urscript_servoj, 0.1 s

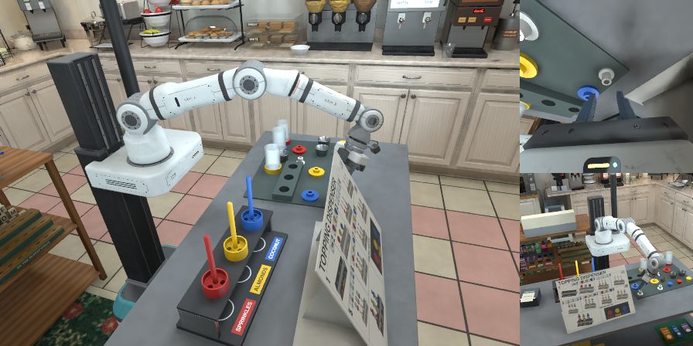R joints -11 69 46 -15 89 -32, 710 72 80, -34 -33 -88, 72 -69 -2, 37. Torso joints 546. Base. Camera 799 -819 690, -31 78 -54, 94 33 -6
servoj([-0.1978, 1.2090, 0.8031, -0.2604, 1.5491, -0.5505])
rq_move(169)
set_torso([0.546])
set_base([0.000, 0.000, 0.0000])

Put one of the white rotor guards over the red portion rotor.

servoj([-0.1975, 1.2187, 0.8059, -0.2600, 1.5330, -0.5471])
